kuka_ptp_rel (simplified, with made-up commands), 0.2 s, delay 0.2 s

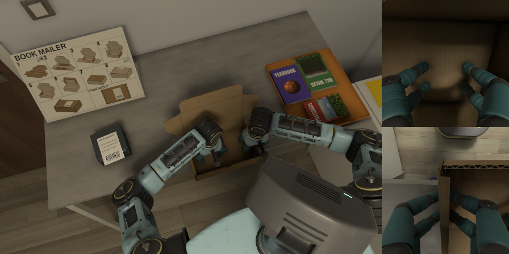R joints 39 38 -63 108 47 -91 -33, 413 -131 909, 7 0 -100, -4 100 0, 4, tips 18 -11 128, 19 9 127, -19 9 127, -19 -11 128. L joints 46 17 -71 91 46 -92 -22, 428 28 898, 4 1 -100, -5 100 1, 50, tips 18 33 131, 19 -33 131, -19 -33 131, -19 33 131. Torso joints 812. Base. Camera 22 112 1977, 44 -4 -90, -26 -96 -9

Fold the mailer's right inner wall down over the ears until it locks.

R: PTP_REL {A1 -2.07, A2 3.69, A3 -1.04, A4 7.69, A5 -7.89, A6 2.76, A7 4.53}
R: GRIP(0.0)
R: SET_thumb({thumb_x 0.0, thumb_y -3.3, thumb_z 2.4})
R: SET_index({index_x 0.0, index_y 6.3, index_z 3.6})
R: SET_middle({middle_x 0.0, middle_y 5.3, middle_z 3.4})
R: SET_ring({ring_x 0.0, ring_y -6.4, ring_z 3.6})
L: PTP_REL {A1 -0.02, A2 0.04, A3 0.00, A4 0.08, A5 -0.02, A6 -0.01, A7 0.03}
L: GRIP(68.2)
L: SET_index({index_x 0.0, index_y 0.0, index_z 1.2})
